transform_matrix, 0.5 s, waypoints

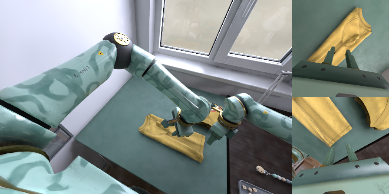R 463 -151 92, -17 0 -98, 85 -51 -15, 35. L 428 23 109, 8 19 -98, 85 50 17, 35. Base. Camera 148 34 598, 61 29 -73, 43 -90 0
right matrix: 0.499 0.849 -0.174 0.463 0.862 -0.506 0.002 -0.151 -0.087 -0.151 -0.985 0.092; gripper: 0.035
left matrix: -0.522 0.849 0.080 0.428 0.844 0.501 0.192 0.023 0.123 0.168 -0.978 0.109; gripper: 0.035
base: 0.000 0.000 0.000

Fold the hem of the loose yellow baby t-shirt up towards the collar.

right matrix: 0.779 0.617 -0.111 0.473 0.623 -0.782 0.029 -0.151 -0.069 -0.092 -0.993 0.090; gripper: 0.038
left matrix: -0.771 0.609 0.187 0.408 0.634 0.761 0.137 -0.022 -0.059 0.224 -0.973 0.105; gripper: 0.039
